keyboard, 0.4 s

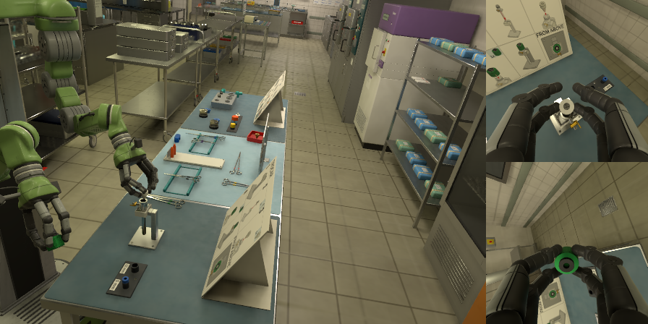R -373 570 644, 48 72 -50, -66 67 34, 13, tips 19 -14 146, 18 15 146, -18 12 145, -18 -12 146. L -236 595 931, 54 69 -48, -67 0 -74, 15, tips 18 16 147, 18 -15 147, -18 -17 147, -18 17 147. Base. Camera 792, 5 45 89, 99 -10 0

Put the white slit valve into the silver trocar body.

R> x13 L> a2 f23 w1 middle 0 1 0 ring 0 -1 -1
